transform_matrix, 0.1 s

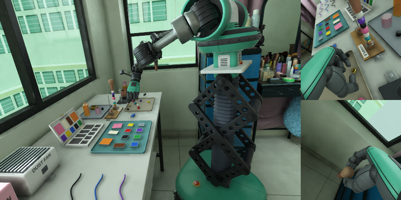R 577 -223 207, 0 -2 -100, 50 -86 2, 26, tips 15 25 124, 23 66 125, 7 66 125, -10 43 56, -22 42 51. L 501 211 30, 15 10 -98, 49 -87 -1, 11, tips 17 -28 106, 17 -65 108, 6 -43 74, -10 -41 66, -22 -39 59. Base. Camera -242 971 414, 57 -75 -34, -81 -58 -8
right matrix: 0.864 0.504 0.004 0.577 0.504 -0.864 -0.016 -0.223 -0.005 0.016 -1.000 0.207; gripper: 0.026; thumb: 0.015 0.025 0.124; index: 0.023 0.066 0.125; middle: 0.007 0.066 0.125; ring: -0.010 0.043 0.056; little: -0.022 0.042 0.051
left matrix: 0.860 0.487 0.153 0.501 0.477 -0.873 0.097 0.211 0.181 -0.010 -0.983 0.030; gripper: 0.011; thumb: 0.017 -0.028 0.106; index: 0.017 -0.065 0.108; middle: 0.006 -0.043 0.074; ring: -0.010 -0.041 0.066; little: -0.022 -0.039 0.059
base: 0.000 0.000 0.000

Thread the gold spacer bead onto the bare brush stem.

right matrix: 0.864 0.504 0.004 0.576 0.504 -0.864 -0.016 -0.223 -0.005 0.016 -1.000 0.207; gripper: 0.012; thumb: 0.016 0.036 0.122; index: 0.023 0.061 0.124; middle: 0.006 0.061 0.123; ring: -0.010 0.043 0.055; little: -0.021 0.042 0.051
left matrix: 0.860 0.486 0.153 0.499 0.476 -0.874 0.097 0.214 0.181 -0.010 -0.983 0.027; gripper: 0.012; index: 0.018 -0.065 0.108; ring: -0.010 -0.041 0.067; little: -0.021 -0.039 0.059
